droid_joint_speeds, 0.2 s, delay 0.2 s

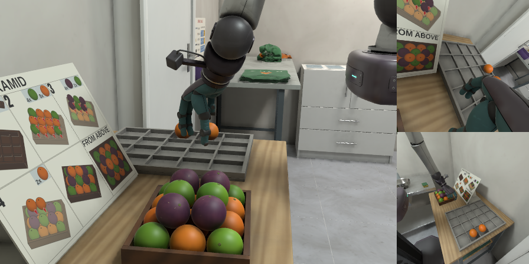R joints -18 44 12 115 102 -45 -33, 470 95 965, 0 0 -100, 62 -79 0, 65, tips 15 7 125, 24 87 125, 7 87 126, -10 40 66, -22 39 60. Torso joints 831. Base. Camera 306 929 1205, 18 -95 -27, -98 -19 1

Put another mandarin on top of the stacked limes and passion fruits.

[0.42, 0.03, -0.24, -0.02, -0.08, 0.21, -0.04, 0.32, 0.000, 0.000, 0.000, 0.000, 0.000, 0.000, 0.000, 0.000, 0.000, 0.000, 0.000, 0.000, 0.000, 0.000, 0.000, 0.000, 0.000, 0.000, 0.00]
